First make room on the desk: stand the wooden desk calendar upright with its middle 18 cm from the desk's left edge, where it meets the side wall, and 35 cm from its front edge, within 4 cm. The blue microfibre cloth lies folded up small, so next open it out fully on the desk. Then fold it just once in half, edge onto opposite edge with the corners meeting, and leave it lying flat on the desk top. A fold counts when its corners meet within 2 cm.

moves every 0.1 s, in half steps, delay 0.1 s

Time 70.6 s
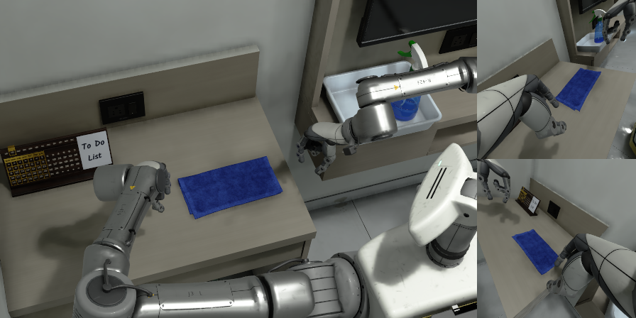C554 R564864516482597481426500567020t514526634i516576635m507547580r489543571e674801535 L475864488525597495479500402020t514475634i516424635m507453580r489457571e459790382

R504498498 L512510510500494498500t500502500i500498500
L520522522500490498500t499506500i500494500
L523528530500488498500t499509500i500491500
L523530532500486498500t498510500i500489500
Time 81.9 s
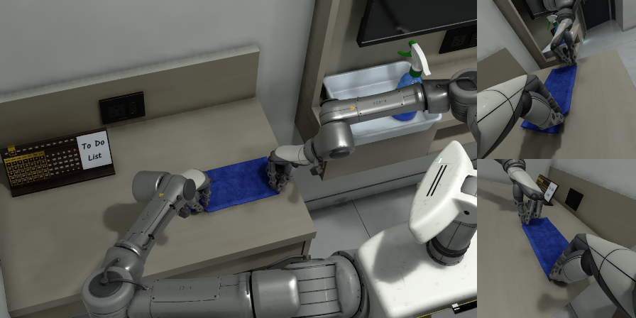C554 R546898522485596477415500552000t518545635i518557636m507547580r489544571e656819535 L498898506519598501439512422000t517460635i518444636m506453577r489456568e457829404

Rt501509497m500500497r500500497 Lm500500497r500500497
Rt501509497m500500497r500500497 Lm500500497r500499497
Rt501510497m500500497r500500497 Lt501489497m500500497r500499497
Rt501507497i501494498m500500498r500500499 Lt501489497m500500497
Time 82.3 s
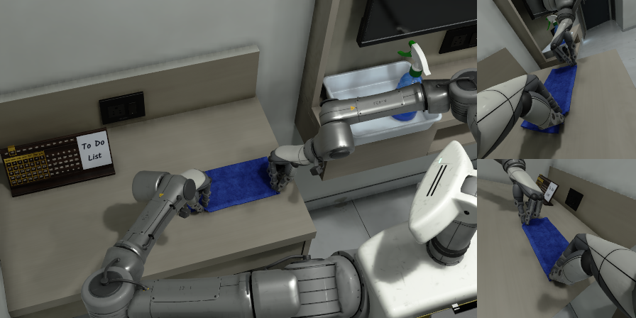C554 R546898522485596477415500552000t517544635i518556636m507547575r489544567e656819535 L498898506519598501439512422000t517460635i518444636m507453573r489456564e457829404

Rt500498499i500503500m500500502r500500502 Lt501489497m500499498r500499498
Rt498489499i498512500m500500506r500500505 Lt501489497m500499498
Rt498487500i498517501m500500506r500500505 Lt501489497r500499499
Rt498489500i498512500 Lt501489497
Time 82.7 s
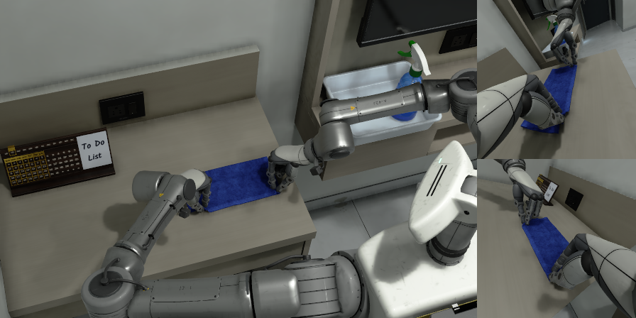C554 R546898522485596477415500552000t517542634i518559636m507547576r489544568e656819535 L498898506519598501439512422000t517460635i518444636m507452570r489455562e457829404

Lt501489497
Ri500501499 Lt501489497
Lt501489497
Lt501489497
Lt501489497
Lt501489497
R504496498 Lt501489497
R504496496 Lt501489497
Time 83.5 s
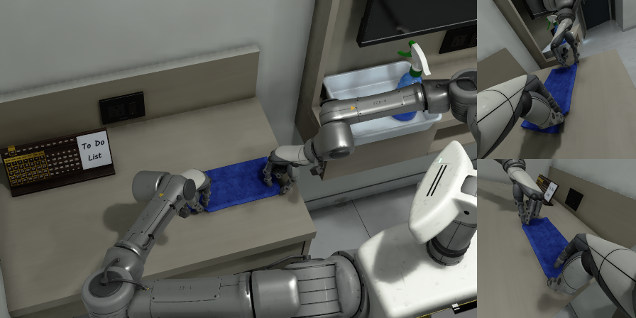C554 R546898522485596477415500552012t515531634i516570635m507547580r489544571e656819535 L498898506519598501439512422000t517460636i518444636m507452570r489454562e457829404

Lt501489497
Lt501489496
R504496498 Lt501489496
Lt501489497
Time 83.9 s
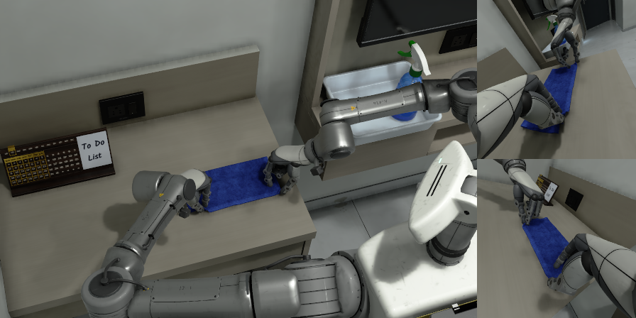C554 R546898522485596477415500552012t515531634i516570635m507547580r489544571e656819535 L498898506519598501439512422000t517460635i518444636m507452570r489454562e457829404

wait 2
Lt501489497
Lt501489496
R504500496502500502500 Lt501489496
R506500494502502504500 Lt501489497
